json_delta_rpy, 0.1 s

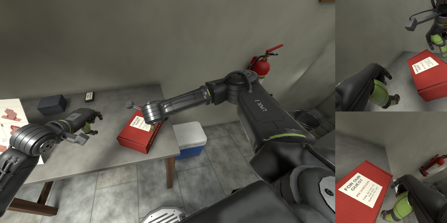R 501 -130 117, 11 12 -99, 74 -67 0, 45, tips 15 5 125, 15 88 126, 6 44 74, -10 41 66, -22 39 59. L 518 117 198, 30 -18 -94, -81 47 -35, 30, tips 15 -16 125, 15 -78 126, 6 -43 75, -10 -40 67, -21 -39 59. Base. Camera 98 -30 624, 64 -26 -72, -38 -93 0

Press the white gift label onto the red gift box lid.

{"right": {"position": {"x": 3.4, "y": 3.2, "z": -0.9}, "rotation": {"roll": -0.4, "pitch": 0.1, "yaw": -0.2}, "grip": 0.44, "index": {"index_x": 0.0, "index_y": -1.4, "index_z": 0.0}}, "left": {"grip": 0.30}}
